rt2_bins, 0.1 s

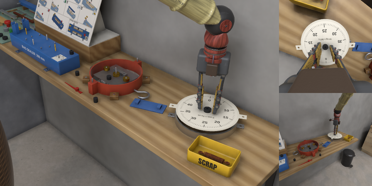R 655 -478 68, -1 0 -100, -33 94 1, 33. Camera -236 -845 723, 68 48 -55, 58 -82 0

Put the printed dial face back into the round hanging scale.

0 128 128 127 128 128 128 191
